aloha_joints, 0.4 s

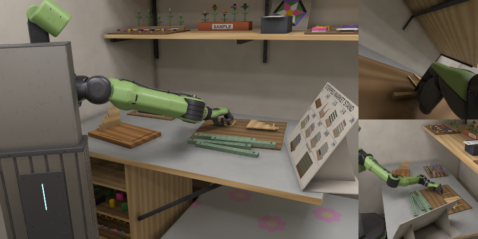R joints -14 74 86 -65 98, 417 -727 17, 16 -53 -83, 24 -80 55, 0, tips 21 44 80, 17 53 126, 6 43 74, -10 40 66. Torso joints 536. Base. Camera -1161 -301 559, 95 -11 -30, -13 -99 -3
[-0.246, 1.297, 1.499, -1.143, 1.716, 0.00, 0.021, 0.044, 0.080, 0.017, 0.053, 0.126, 0.006, 0.043, 0.074, -0.010, 0.040, 0.066, 0.536, 0.000, 0.000, 0.000]

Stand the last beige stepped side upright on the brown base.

[-0.282, 1.291, 1.656, -1.415, 1.784, 0.00, 0.021, 0.044, 0.080, 0.018, 0.042, 0.122, 0.006, 0.043, 0.074, -0.010, 0.040, 0.066, 0.536, 0.000, 0.000, 0.000]
